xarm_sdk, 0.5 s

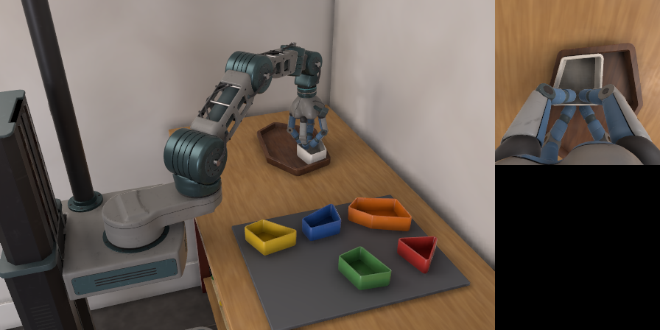R 619 336 47, 0 -7 -100, -83 55 -4, 15, tips 0 -17 155, 17 0 157, 0 17 157, -17 0 157. Base. Camera 108 -991 834, 20 83 -52, 97 -25 -4
arm.set_servo_cartesian([619.1, 336.3, 46.7, -177.4, -3.4, -123.8])
arm.set_gripper_position(81)
arm.move_thumb(0.0, -17.2, 155.4)
arm.move_index(16.8, 0.0, 156.6)
arm.move_middle(0.0, 17.2, 156.5)
arm.move_ring(-17.0, 0.0, 156.7)
base.move(0.0, 0.0, 0.0)

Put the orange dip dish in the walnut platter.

arm.set_servo_cartesian([618.7, 331.0, 85.2, -177.4, -3.3, -125.3])
arm.set_gripper_position(108)
arm.move_thumb(0.0, -19.1, 156.4)
arm.move_index(20.2, 0.0, 157.5)
arm.move_middle(0.0, 20.3, 157.6)
arm.move_ring(-19.5, 0.0, 156.8)
base.move(0.1, 0.0, 0.0)
